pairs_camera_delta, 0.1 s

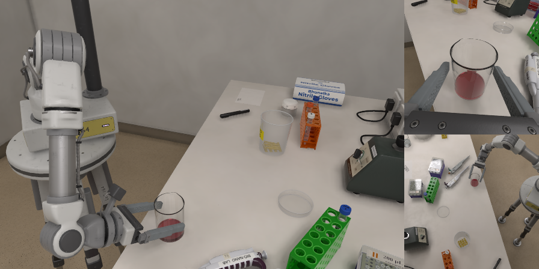R -81 192 750, 70 2 71, 64 41 -65, 80. Camera 1514, 2 -85 -52

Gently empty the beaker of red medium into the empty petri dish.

position x=+12 y=+0 z=+12 rotation rx=-0.1 ry=+0.0 rz=+0.1
